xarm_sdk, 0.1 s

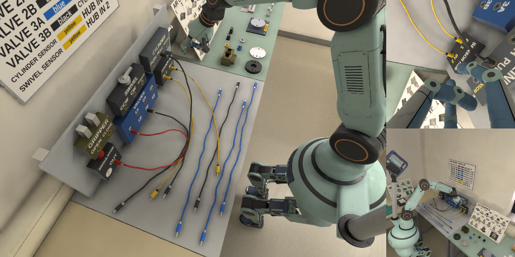R 560 -221 218, 42 0 -91, 91 0 42, 31, tips 0 29 102, 18 10 147, -18 11 147. Base. Camera 312 435 787, 17 -49 -86, -94 -34 1
arm.set_servo_cartesian([560.3, -220.8, 217.8, 155.1, 0.3, 90.1])
arm.set_gripper_position(186)
arm.move_thumb(0.0, 28.9, 102.5)
arm.move_index(18.1, 10.3, 146.9)
arm.move_middle(-17.9, 10.6, 146.9)
base.move(0.0, 0.0, 0.0)

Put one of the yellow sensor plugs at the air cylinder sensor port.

arm.set_servo_cartesian([546.9, -171.8, 227.8, 155.8, 0.6, 93.1])
arm.set_gripper_position(184)
arm.move_thumb(0.0, 28.8, 102.5)
arm.move_index(18.0, 10.2, 146.9)
arm.move_middle(-17.9, 10.5, 147.0)
base.move(-0.1, 0.0, 0.0)
